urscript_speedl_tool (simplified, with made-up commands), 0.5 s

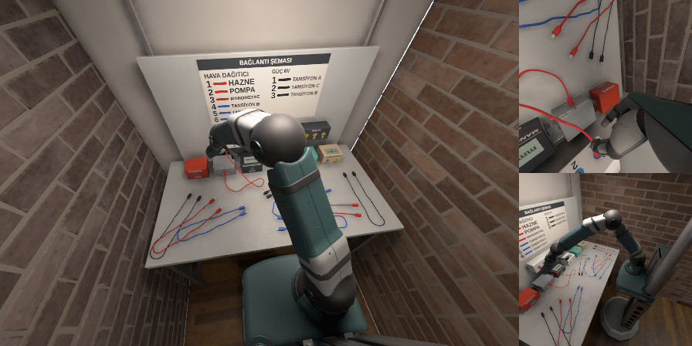R -182 582 623, 25 66 71, -89 45 -11, 15, tips 15 26 124, 15 68 125, 7 44 74. Base. Head -7 50. Camera 811, 0 77 64, 100 0 0

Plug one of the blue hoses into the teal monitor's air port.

speedl(in_tool([0.177, -0.154, 0.003, 0.12, 0.19, 0.39]), a=5)
rq_move(215)
set_thumb([0.000, 0.000, 0.000])
set_index([0.000, 0.000, 0.000])
set_middle([0.000, 0.000, 0.000])
set_base([0.000, 0.000, 0.000])
set_head([0.00, 0.00])
